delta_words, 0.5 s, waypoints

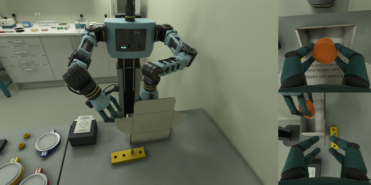R -82 436 417, 49 87 10, 19 0 -98, 25, tips 19 -21 131, 19 20 130, -19 20 130, -19 -20 130. L 63 507 527, 0 100 -1, 99 1 13, 46, tips 20 31 130, 19 -32 131, -19 -32 131, -19 32 131. Base. Camera 1469, 2 60 80, 100 -4 0

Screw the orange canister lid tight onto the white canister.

R right 0 open 5t500498500i500503501m500503501r500497501 L right 3 near 1 ccw 4 close 15t498472491i503546477m503545478r503455478 B500500500
